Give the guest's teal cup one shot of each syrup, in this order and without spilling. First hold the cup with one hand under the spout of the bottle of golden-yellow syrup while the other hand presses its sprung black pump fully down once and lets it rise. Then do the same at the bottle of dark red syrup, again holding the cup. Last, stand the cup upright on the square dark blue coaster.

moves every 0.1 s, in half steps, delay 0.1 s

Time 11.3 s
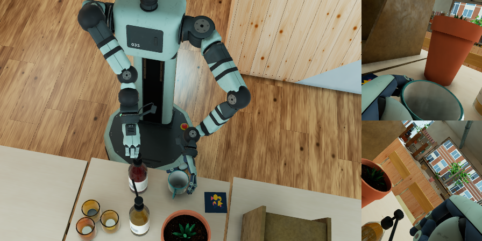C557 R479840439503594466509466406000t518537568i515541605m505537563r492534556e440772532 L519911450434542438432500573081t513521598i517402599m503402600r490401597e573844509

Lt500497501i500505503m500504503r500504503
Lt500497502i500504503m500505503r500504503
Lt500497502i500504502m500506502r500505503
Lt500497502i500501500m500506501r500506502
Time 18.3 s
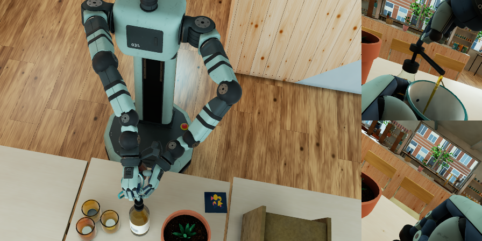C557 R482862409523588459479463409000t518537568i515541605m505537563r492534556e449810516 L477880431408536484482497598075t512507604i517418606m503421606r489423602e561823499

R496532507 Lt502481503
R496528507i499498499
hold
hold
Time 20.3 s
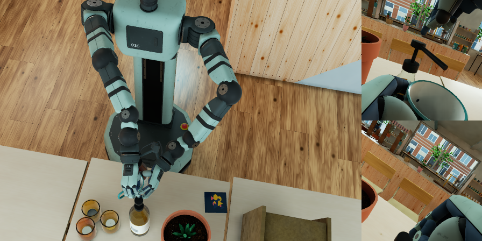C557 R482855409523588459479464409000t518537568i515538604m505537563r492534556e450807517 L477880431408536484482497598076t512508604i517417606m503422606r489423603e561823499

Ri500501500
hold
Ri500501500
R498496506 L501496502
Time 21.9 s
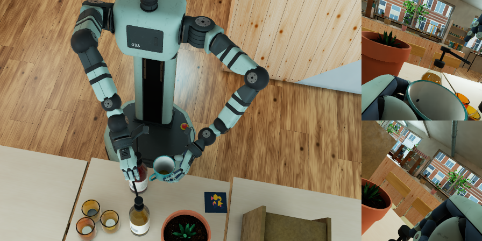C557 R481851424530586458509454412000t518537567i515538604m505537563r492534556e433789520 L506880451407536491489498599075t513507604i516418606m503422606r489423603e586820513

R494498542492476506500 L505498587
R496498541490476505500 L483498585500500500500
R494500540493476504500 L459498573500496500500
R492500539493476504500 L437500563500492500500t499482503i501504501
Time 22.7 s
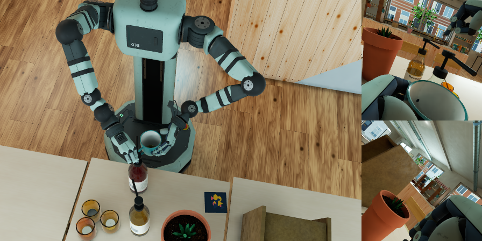C557 R479851440538583460542446427000t518537567i515538604m505537563r492534556e421783525 L490880477409535479477500597075t512508604i517418606m503422606r490423603e585828513

R496500541493478504500 L460498507500476500500
R495500538493480504500 L473496500500480500500e450566493
R497500532493480504500 L480496498499482502500e462562501
R498502529494482505500 L484498497499486502500e463554505
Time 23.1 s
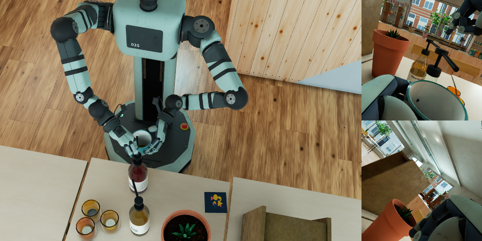C557 R479851448541582461555443439000t518537567i515538604m505537563r492534556e417781526 L483879476414536463461499592075t512508604i517418606m503422606r490423603e571843507

R497504524495486503500 L484498497500488500500e470550510
R498504520496490501500 L487498496500488500500e477558520
R498510512 L489498497500490500500e483560530
R500512506500498500500 L494498498500492500500e491550531
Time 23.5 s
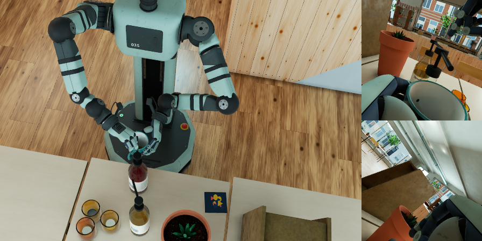C557 R478852453543582462561442446000t518537567i515538604m505537563r492534556e415782527 L480880475418536456452499588075t512508604i517418606m503422606r490423603e565855510

L498498501
L499498504498498501500
R499500502
hold
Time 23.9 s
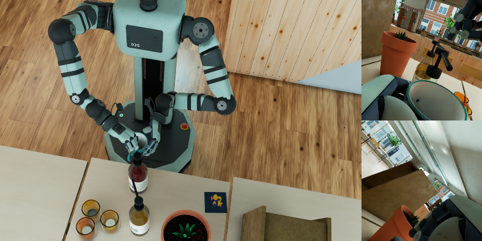C557 R479853453544582462562442446000t518537567i515538604m505537563r492534556e415783526 L479880474419535453449499586075t512508604i517418606m503422606r490423603e563862514

R499500502
R499508502
R498518499499498502500
R499524498
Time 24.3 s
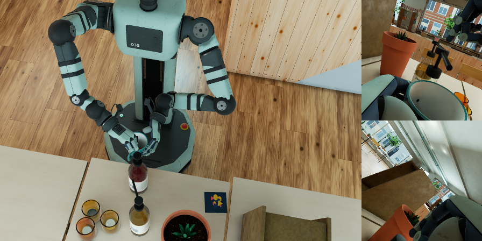C557 R478855453544582463562442446000t518537567i515538604m505537563r492534556e415784525 L479880474419535453449499586075t512508604i517418606m503422606r490423603e563863514

R498526499
R498526501
R498526506
R498530506i499502501
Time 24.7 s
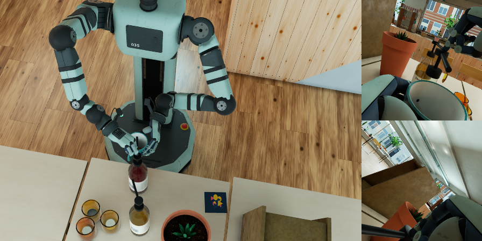C557 R478861452543582463562443447000t518537567i515538604m505537563r492534556e415788523 L479880474419535453449499586075t512508604i517418606m503422606r490423603e563863514

R499532504i499502501
R497532503i499502501
R497528503 Lt501482503r500503500
R499520502
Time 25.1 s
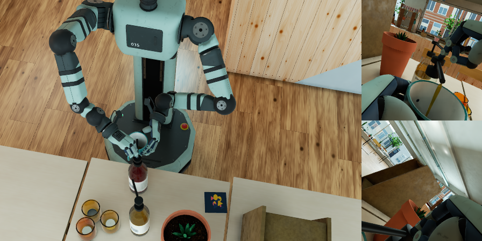C557 R478865453544582462562442447000t518537568i514542605m505537563r492534556e415792521 L479880474419535453449499586075t512508604i517418606m503422606r490423603e563862514

hold
R500516500
Ri500498499
hold
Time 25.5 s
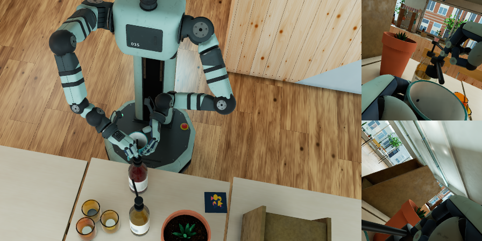C557 R478865453544581462562442448000t518537568i514542605m505537563r492534556e415793521 L479880474419535453449499586075t512507604i517418606m503422606r489423603e563862514

hold
Ri500499500
Ri499500500
Ri500499500
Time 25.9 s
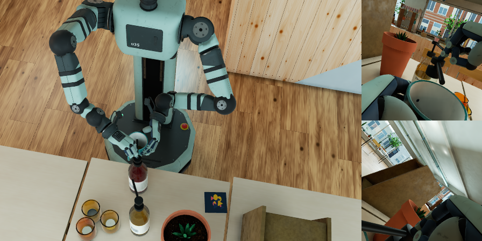C557 R478865452544581462562442448000t518537568i514541605m505537563r492534556e415793521 L479880474419535453449499586075t512507604i517418606m503422606r489423603e563862514

Ri500498499
R500508500
R502496501i500496499
R502482501i501494498
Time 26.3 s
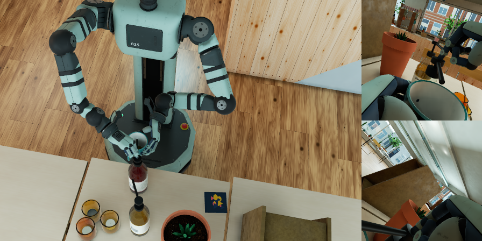C557 R478865452544581462562442447000t518537568i514542605m505537563r492534556e415792521 L479880474419535453449499586075t512507604i517418606m503422606r489423603e563862514

R502472501
R502468501i501496499
R501466502
R501468502i500499500
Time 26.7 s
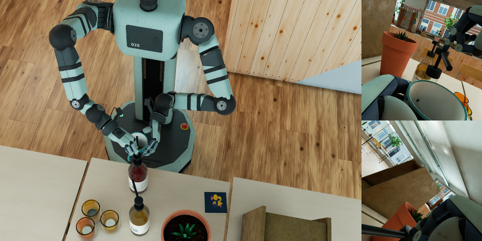C557 R478859452543582463563443447000t518537568i515538604m505537563r492534556e415788523 L479880474419535453449499586075t512507604i517418606m503422606r489423603e563862514

R499470502i500501500
R499480502
Ri499502501
hold
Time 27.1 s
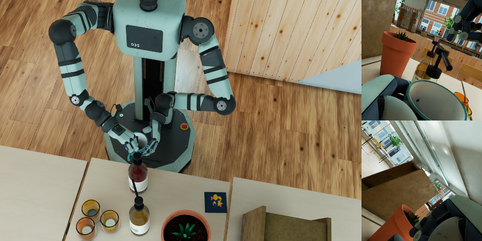C557 R478854452543582463563443447000t518537568i515538604m505537563r492534556e415784525 L479880474419535453449499586075t512507604i517418606m503422606r489423603e563863514

hold
hold
hold
R502498501
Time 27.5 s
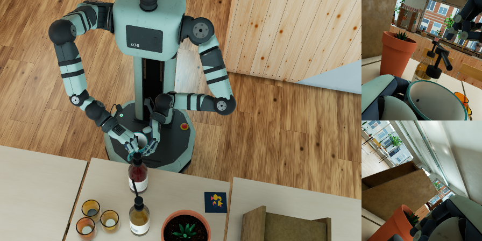C557 R478854452543582463563443447000t518537568i514540605m505537563r492534556e415784525 L479880474419535453449499586075t512507604i517418606m503422606r489423603e563863514

hold
R502500501
hold
hold
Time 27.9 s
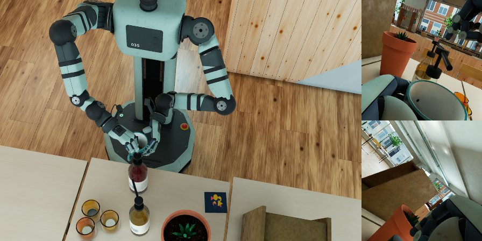C557 R479854451543582463563443447000t518537568i514540605m505537563r492534556e416784525 L479880474419535453449499586075t512507604i517418606m503422606r489423603e563863514

R499498504
hold
hold
hold
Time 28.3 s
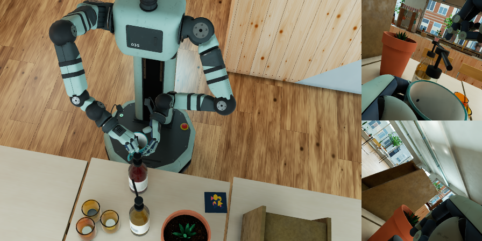C557 R479854451543582463563443447000t518537568i514540605m505537563r492534556e416784525 L479880474419535453449499586075t512507604i517418606m503422606r489423603e563863514

hold
hold
hold
hold
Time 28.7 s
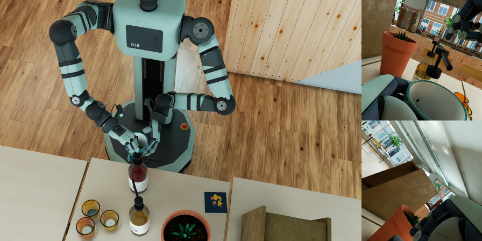C557 R479854451543582463563443447000t518537568i514540605m505537563r492534556e416784525 L479880474419535453449499586075t512507604i517418606m503422606r489423603e563863514

hold
hold
hold
hold
